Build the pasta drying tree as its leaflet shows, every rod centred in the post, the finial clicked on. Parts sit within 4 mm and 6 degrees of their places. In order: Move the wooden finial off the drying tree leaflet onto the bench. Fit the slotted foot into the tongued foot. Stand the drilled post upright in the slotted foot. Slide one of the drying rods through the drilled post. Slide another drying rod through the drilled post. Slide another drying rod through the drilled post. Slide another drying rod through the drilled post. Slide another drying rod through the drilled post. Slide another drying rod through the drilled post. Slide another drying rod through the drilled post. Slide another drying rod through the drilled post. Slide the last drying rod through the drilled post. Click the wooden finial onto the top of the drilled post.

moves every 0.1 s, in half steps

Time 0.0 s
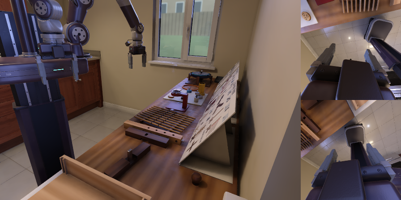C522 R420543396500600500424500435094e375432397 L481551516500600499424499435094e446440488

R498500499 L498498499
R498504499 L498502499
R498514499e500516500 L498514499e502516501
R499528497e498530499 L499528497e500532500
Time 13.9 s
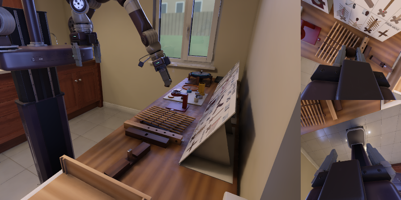C522 R433534435507600500449504414094e387421426 L524558444543590491480500402032e459452470

R505516422499500464500 L429548455497506495500
R506516413498500461500 L420554450497506495500
R506516411498500461500 L418558449497508495500
R506516411498500461500 L419560452497508495500
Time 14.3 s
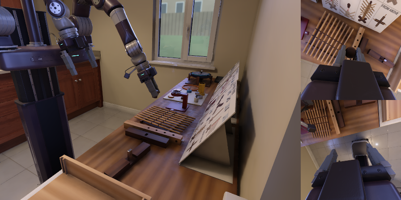C522 R434538418533594500452518414094e384421418 L508570434546588488475500403032e447464468

R509514410496496461500 L419560452497508495500
R510512402494492462500 L419560452497508495500
R506514399491486463500 L417560451497508495500
R504514406489480471500 L419560452497508495500
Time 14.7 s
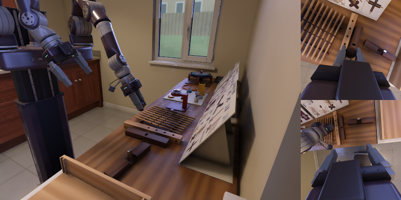C522 R436542399556583502465526410094e385426407 L492582424549586484470500405032e435477465

R503514417485474476500 L420560450497508495500
R502514425484472480500 L419560452497508495500e470540458
R500514430482470484500 L417560453497510495500
R499512432482468485500 L418558454497510495500e469544454
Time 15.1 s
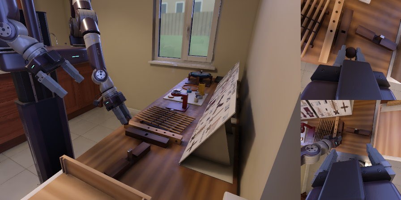C522 R437545383566575507489520403094e386433391 L475595413552583481464500407032e428486458

R501512435481468487500 L426560456497508495500
R501514435481470487500 L444566466
R500514437483470488500 L463568479498504499500
R500512443485472489500 L480558491
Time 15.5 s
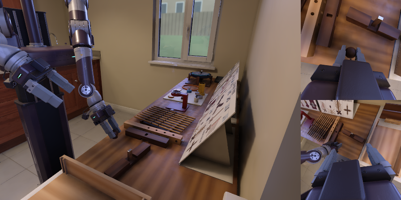C522 R438548369571569515513508401094e385440378 L465608406553582478461500408032e422498450

R501510454487476489500 L493542502
R499506466490482492500 L499522504
R499502477494488494500
R500500487495494496500 L499500504
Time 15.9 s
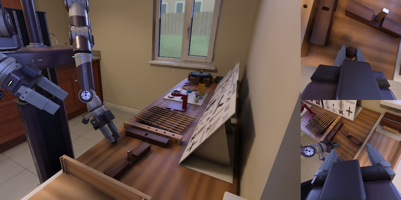C522 R438550362572566520526501403094e383445370 L464613406552582477461500408032e422504450

R499500497
hold
hold
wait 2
R501496504
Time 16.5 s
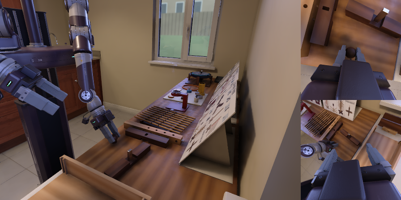C522 R438550362573566519526500403094e383446369 L464613407552582478461500408032e422504450

R500496506 L501498504
hold
R499496504
hold
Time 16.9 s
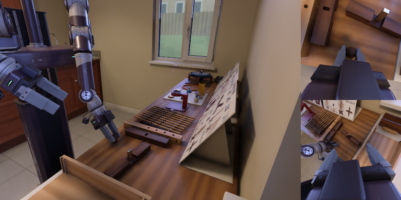C522 R438550363573566519526500403094e383445370 L465613407552582478461500408032e422504450

hold
L499504502
L499508502
L499510502
